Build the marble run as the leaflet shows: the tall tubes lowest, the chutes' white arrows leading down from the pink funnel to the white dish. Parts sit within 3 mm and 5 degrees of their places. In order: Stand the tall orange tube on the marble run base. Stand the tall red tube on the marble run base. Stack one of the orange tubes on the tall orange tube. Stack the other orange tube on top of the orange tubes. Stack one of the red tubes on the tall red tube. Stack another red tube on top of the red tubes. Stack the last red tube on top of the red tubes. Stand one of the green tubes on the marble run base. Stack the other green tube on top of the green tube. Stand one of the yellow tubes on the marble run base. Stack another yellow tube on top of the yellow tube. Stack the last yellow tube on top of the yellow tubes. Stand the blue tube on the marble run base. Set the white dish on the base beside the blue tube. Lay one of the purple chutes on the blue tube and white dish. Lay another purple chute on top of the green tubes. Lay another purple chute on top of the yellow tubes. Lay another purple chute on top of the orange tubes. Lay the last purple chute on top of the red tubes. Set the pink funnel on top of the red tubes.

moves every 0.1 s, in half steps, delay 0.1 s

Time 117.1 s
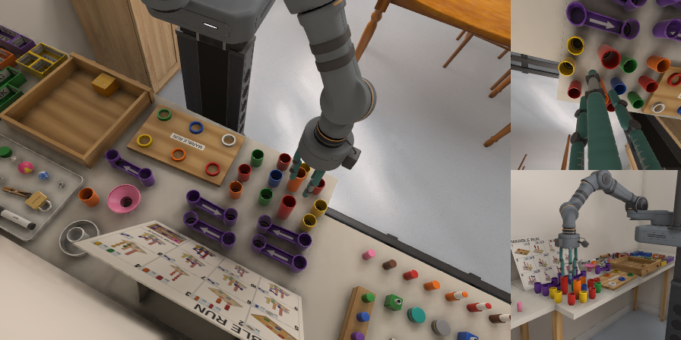C560 R548665339500600500414500449049e514552367

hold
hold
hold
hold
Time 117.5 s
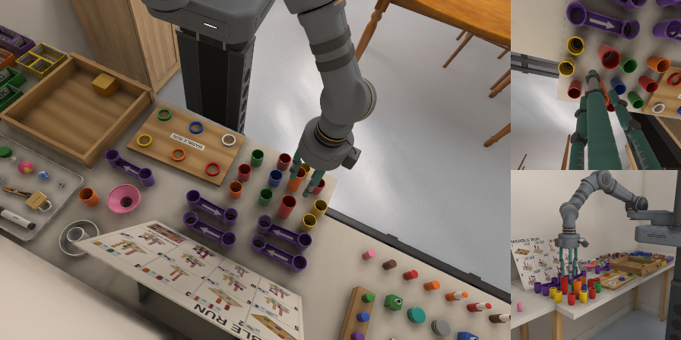C560 R548665339500600500414500449049e514552367

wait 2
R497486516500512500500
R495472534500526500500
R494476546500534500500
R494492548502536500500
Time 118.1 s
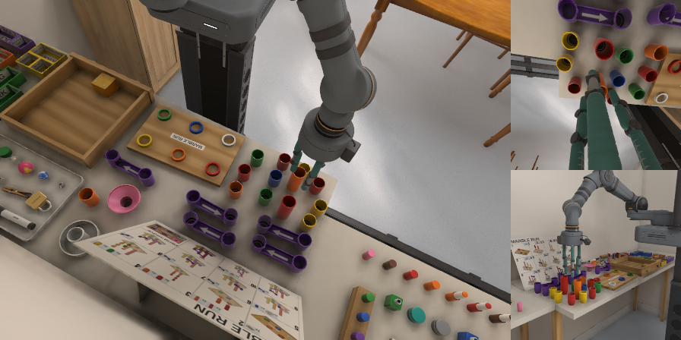C560 R547661344500600499408500460049e513548370

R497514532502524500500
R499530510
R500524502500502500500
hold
